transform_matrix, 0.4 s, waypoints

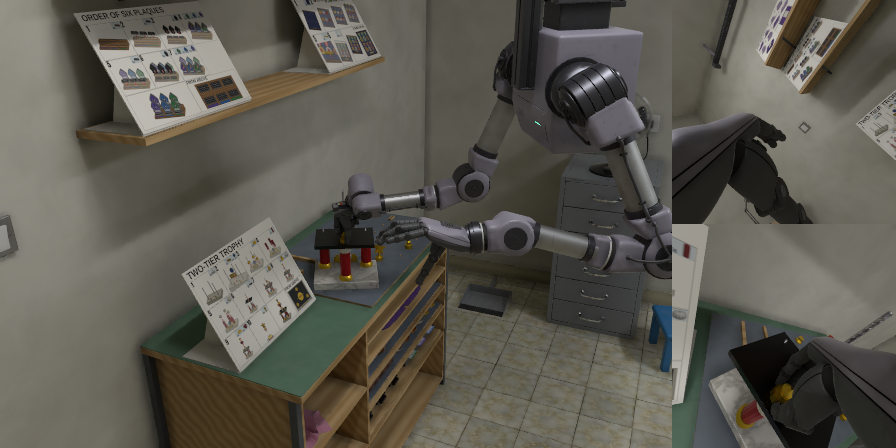R 514 -391 180, 0 1 -100, 36 -93 -1, 18, tips 13 30 124, 22 63 125, 5 63 124, -11 40 62, -27 38 56. L 420 286 427, 76 4 -65, -65 20 -73, 96, tips 15 12 123, 26 -105 124, 5 -106 125, -16 -106 122, -40 -102 103. Base. Camera 565 1410 975, -1 -92 -38, -100 3 -4
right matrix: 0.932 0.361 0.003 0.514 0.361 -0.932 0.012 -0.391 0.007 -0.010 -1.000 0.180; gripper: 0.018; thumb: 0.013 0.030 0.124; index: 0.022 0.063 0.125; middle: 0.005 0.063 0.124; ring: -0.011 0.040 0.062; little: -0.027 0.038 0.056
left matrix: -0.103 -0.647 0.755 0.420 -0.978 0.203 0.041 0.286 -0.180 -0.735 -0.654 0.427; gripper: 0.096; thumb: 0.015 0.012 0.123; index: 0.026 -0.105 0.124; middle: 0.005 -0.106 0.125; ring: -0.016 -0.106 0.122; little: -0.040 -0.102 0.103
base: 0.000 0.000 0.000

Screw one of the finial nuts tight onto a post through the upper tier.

right matrix: 0.860 -0.509 0.007 0.515 -0.510 -0.860 0.008 -0.394 0.002 -0.010 -1.000 0.179; gripper: 0.005; thumb: 0.014 0.033 0.123; index: 0.022 0.062 0.124; middle: 0.005 0.061 0.124
left matrix: -0.103 -0.647 0.755 0.420 -0.978 0.203 0.040 0.286 -0.179 -0.735 -0.654 0.427
